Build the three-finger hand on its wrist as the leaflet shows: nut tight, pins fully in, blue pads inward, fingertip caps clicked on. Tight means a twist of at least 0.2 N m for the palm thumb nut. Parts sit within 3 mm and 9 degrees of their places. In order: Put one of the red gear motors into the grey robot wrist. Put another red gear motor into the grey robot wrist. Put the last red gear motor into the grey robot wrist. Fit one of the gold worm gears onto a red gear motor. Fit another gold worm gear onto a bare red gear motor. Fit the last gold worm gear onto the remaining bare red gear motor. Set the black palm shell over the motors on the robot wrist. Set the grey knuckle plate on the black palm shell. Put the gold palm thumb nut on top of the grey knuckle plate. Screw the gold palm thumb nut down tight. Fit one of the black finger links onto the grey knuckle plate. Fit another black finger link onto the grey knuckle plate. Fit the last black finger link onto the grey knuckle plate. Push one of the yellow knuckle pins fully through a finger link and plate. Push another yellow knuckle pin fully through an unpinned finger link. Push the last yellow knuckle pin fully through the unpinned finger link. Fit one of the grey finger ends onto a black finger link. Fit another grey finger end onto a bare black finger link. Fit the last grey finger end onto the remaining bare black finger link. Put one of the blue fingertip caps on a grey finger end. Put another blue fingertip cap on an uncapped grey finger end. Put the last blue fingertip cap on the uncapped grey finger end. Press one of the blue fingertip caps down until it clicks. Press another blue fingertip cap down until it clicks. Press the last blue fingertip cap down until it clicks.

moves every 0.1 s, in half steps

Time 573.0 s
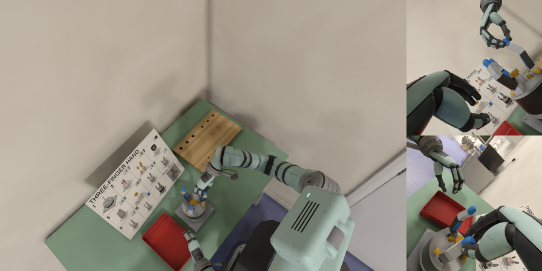C559 R497777345495599491418491443008t512529604i520550606m505550605e572780377 L484790302464572560538570439024t513479604i518442605m504442605e471757199

R502500499
R502502499
R502502499t500511497
hold
R502500499
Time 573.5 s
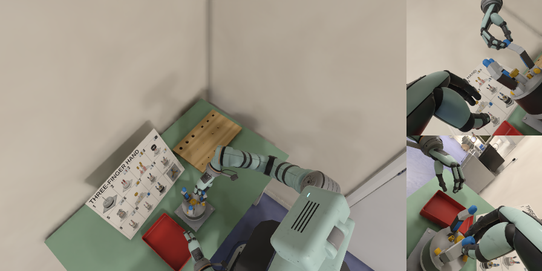C559 R497777345495599491418491443009t511529604i520550606m505550605e572781377 L484790302464572560538570439024t513479604i518442605m504442605e471757199

Rt501509497i500495498m500496498
Rt501503499i500498499m500499499
Rt500499500i500501500m500501500
Rt500499500i499502500m500501500
Rt500498500i499502500m500502500
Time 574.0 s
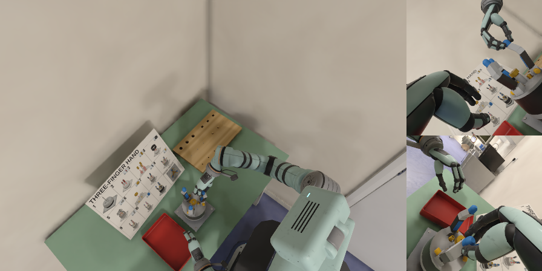C559 R497778345495599491418491443012t511527604i520551605m505552605e572781377 L484790302464572560538570439024t513479604i518442605m504442605e471757199

Rt501498500i499503500m500502500
Rt501494500i500507500m500506500
Rm500506501
Rm500504501
Ri500501500
Rt501499500m501500500
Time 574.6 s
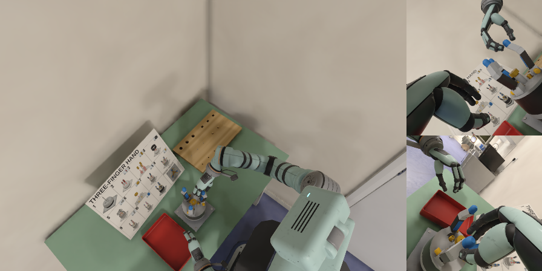C559 R497778345495599491418491443025t512521604i520558605m505558605e572781376 L484790302464572560538570439024t513479604i518442605m504442605e471757199

hold
hold
R503492501
R503484501e492494503
R502476499e489488505
R503472498e487482510
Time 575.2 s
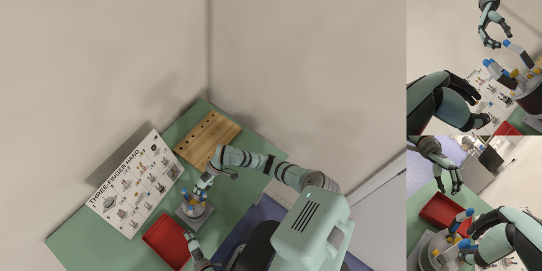C559 R497774345495599491419491443025t513521604i520558605m506558605e571780377 L484790302464572560538570439024t513479604i518442605m504442605e471757199

R503480501
R503492501
R502496499
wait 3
Rt512505500i501509501m500504501
Rt533520494i502530498m500522503
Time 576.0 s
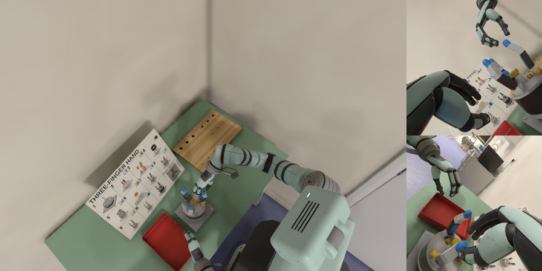C559 R497773345495599491418491443025t516521605i520560606m506559606e570778379 L484790302464572560538570439024t513479604i518442605m504442605e471757199

Rt541536481i503551485m499548497
Rt530548468i502548478m498557485
Rt502550463i500528482m498544479
Rt488534474m499520487
Rt490515489i500504495m499509492
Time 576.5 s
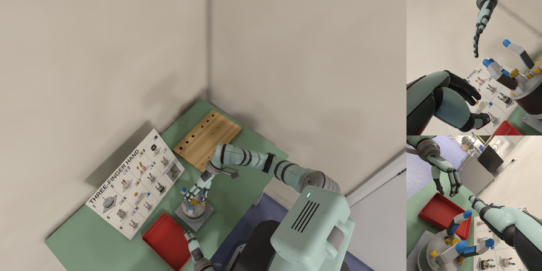C559 R497773345495599491418491443025t553583565i522616586m504624591e570778379 L484790302464572560538570439024t513479604i518442605m504442605e471757199

Rt497500501i497494506m499497502
Rt498488508i492469520m499466516
Rt491477511i493440522m500426504
Rt481467506i496434511m502423473
Rt473463496i499457501m502451458
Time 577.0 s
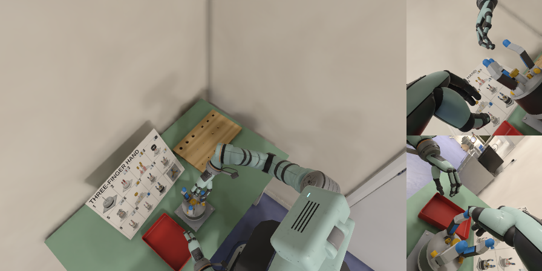C559 R497773345495599491418491443000t539565574i514563608m503553594e570778379 L484790302464572560538570439024t513479604i518442605m504442605e471757199

Rt481474494m502484469
Rt488484497
Rt495496498i500497499m500499496
Rt497497499i500496499
R503496501
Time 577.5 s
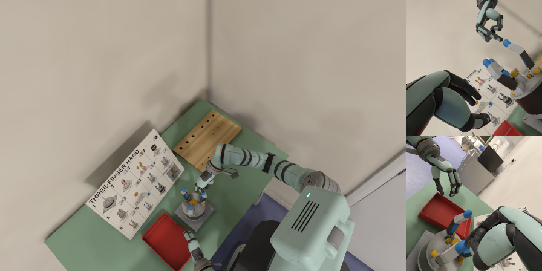C559 R497773345495599491418491443000t519539568i514543605m505537562e570778379 L484790302464572560538570439024t513479604i518442605m504442605e471757199

R503492501500500504500
R503490501499500510500
R504492500498500513500i500499500
R504494500499502510500
R503496501500502507500
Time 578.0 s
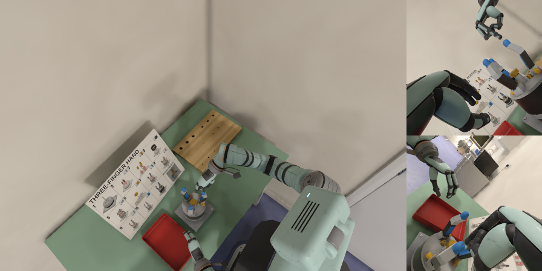C559 R497771345488599490419484443000t518537568i514540605m505537562e572781377 L484790302464572560538570439024t513479604i518442605m504442605e471757199

R502498499500500504500
R502500499
R502500499
hold
hold
R502500499
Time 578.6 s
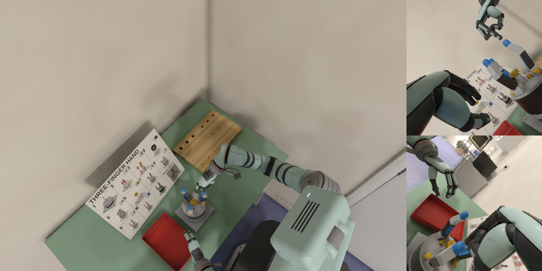C559 R497772345486598490419483443000t518537568i514540605m505537562e573782376 L484790302464572560538570439024t513479604i518442605m504442605e471757199

R502504499
R502506499
R503506501
R503506501
R502504499
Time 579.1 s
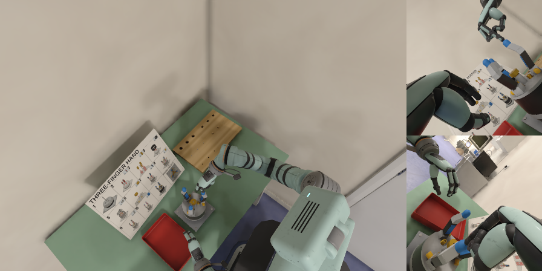C559 R497774345486598490419483443000t518537568i514540605m505537562e574783375 L484790302464572560538570439024t513479604i518442605m504442605e471757199

R502506499
R503510501
R501512502
R501514502e502512485
R501516502
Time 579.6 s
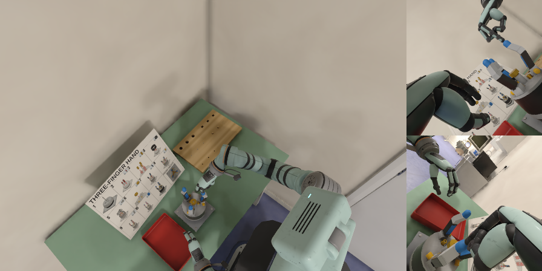C559 R497774344485598490420482443000t518537568i514541605m505537562e574784374 L484790302464572560538570439024t513479604i518442605m504442605e471757199

R501518502
R501520502
Ri500498499
hold
hold
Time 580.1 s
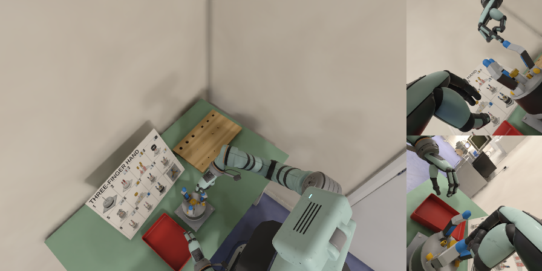C559 R497774344485598489420481444000t518537568i514541605m505537562e574784373 L484790302464572560538570439024t513479604i518442605m504442605e471757199

R500520504501500497500i500499500
Ri500500501
Ri500499500
R502520503i501496499
hold
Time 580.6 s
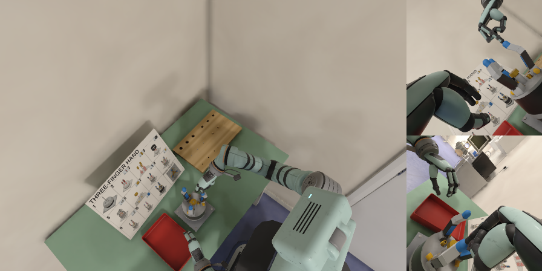C559 R497774344485598489420481444000t518537568i514542605m505537562e574784373 L484790302464572560538570439024t513479604i518442605m504442605e471757199

R501512502
R502504503
R505496504i500497499
R508490502
R517490504
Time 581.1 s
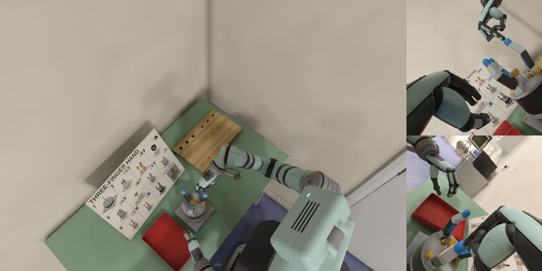C559 R497773345486598490419482444000t518537568i515538604m505537562e574783375 L483790302464572560538570439024t513479604i518442605m504442605e471757199

R523494507i500501500
R520504506
R514514503
R507520500e511518484
R502520499i500501500e504518481
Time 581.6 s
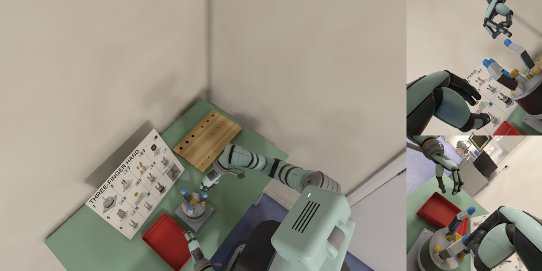C559 R501776346486598490419482444000t518537568i515538604m505537562e578785374 L484790302464572560538570439024t513479604i518442605m504442605e471757199

R496512498
R493504497i500501500
R492500495i500501500
R492498495
R492498495i500501500
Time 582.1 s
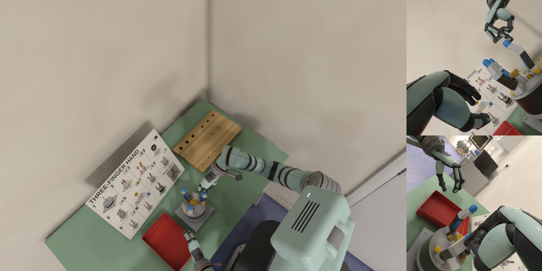C559 R499778346486598490419483443000t518536568i515537603m505537562e577786372 L484790302464572560538570439024t513479604i518442605m504442605e471757199

R490496495
R491496496
R493496497
hold
Ri500501500
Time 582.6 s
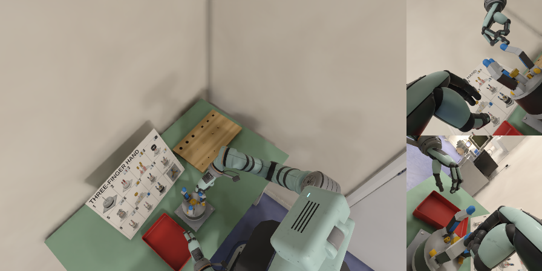C559 R497778345486598490419483443000t518536568i515537603m505537562e575786372 L484790302464572560538570439024t513479604i518442605m504442605e471757199

R507498500
R511498503
R514498503
R514500503
R512500504
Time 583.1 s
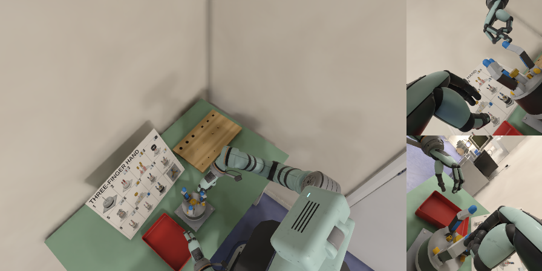C559 R499778345486598490419482443000t518536568i515537603m505537562e577786372 L484790302464572560538570439024t513479604i518442605m504442605e471757199

R509498504
R509494504
R511492503
hold
hold
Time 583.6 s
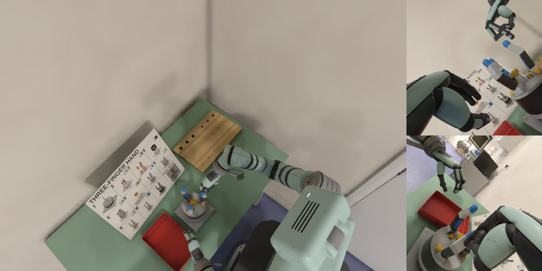C559 R501778346486598490419482444000t518536568i515537603m505537562e579786374 L484790302464572560538570439024t513479604i518442605m504442605e471757199

hold
R503490501
R504484500
R506478501e491490508
R503472501e487486510
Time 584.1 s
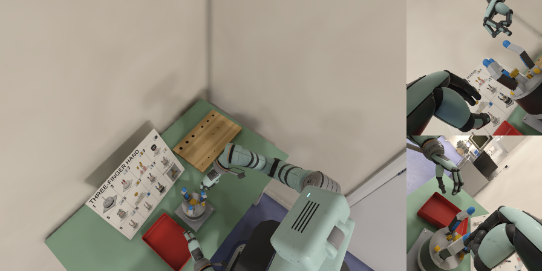C559 R502774347486598490419483443000t518536568i515537603m505537562e578784375 L484790302464572560538570439024t513479604i518442605m504442605e471757199

R487468501e475478513
R467468504e460474508
R442474505e444476497
R423482505e432478486
R419492503e436482476
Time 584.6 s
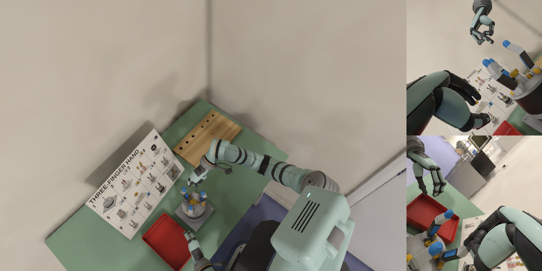C559 R487768348487599489419483443000t518536568i515537603m505537562e565778376 L484790302464572560538570439024t513479604i518442605m504442605e471757199

R428500502
R452508502
R475514501
R491512501
R500508500
